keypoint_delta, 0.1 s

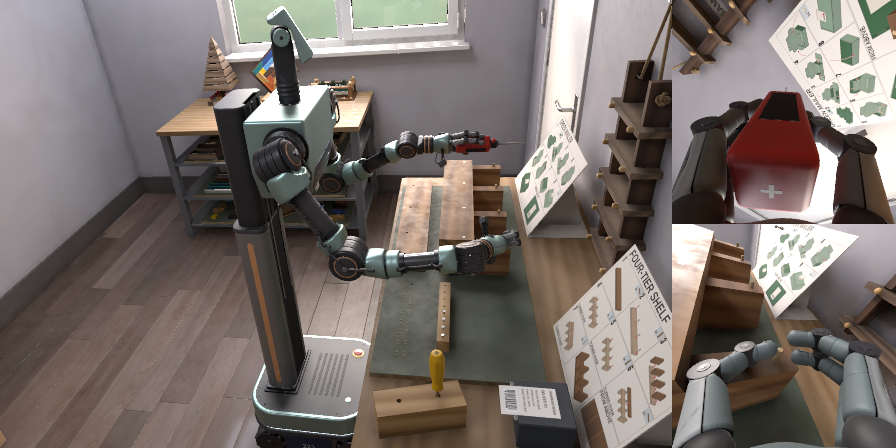R 402 849 1285, 59 27 76, 80 -36 -49, 11, tips 0 -15 130, 12 11 129, -12 14 131. L 404 698 1623, 98 -1 -22, 15 76 64, 35, tips 0 25 144, 12 -28 147, -12 -27 147. Base. Camera 1784, -5 51 86, 100 10 0

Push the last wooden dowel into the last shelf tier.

R500500500496501502503498498t500499500i500502500m500501500 L500499500497489490502512509t500466483i500529490m500526492 B500500500
